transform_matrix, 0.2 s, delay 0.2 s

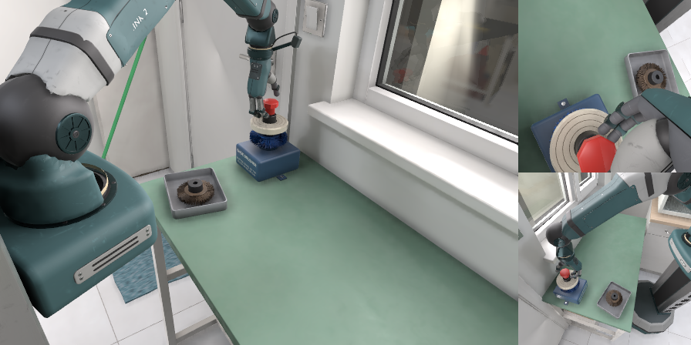R 697 107 208, 60 2 -80, -80 -2 -60, 56, tips 15 11 124, 21 82 126, 4 82 126. Camera -122 -455 625, 68 49 -55, 60 -80 3
matrix: 0.031 -0.798 0.602 0.697 -1.000 -0.025 0.019 0.107 0.000 -0.602 -0.798 0.208; gripper: 0.056; thumb: 0.015 0.011 0.124; index: 0.021 0.082 0.126; middle: 0.004 0.082 0.126

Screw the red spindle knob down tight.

matrix: 0.019 -0.798 0.602 0.697 -1.000 -0.015 0.011 0.107 0.000 -0.602 -0.798 0.210; gripper: 0.030; thumb: 0.015 0.025 0.124; index: 0.021 0.068 0.126; middle: 0.004 0.068 0.126
